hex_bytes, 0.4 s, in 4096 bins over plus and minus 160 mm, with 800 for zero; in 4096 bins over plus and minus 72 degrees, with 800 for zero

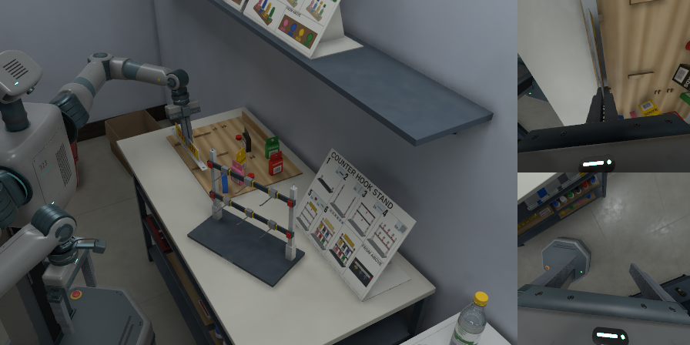R -431 984 791, 0 100 0, -12 0 -99, 128. L -284 1135 1723, 12 97 -21, 87 0 49, 3. Base. Camera 1999, 0 60 80, 100 0 0

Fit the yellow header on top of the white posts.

8048008028008008000003818076957E680679FFFF800800800
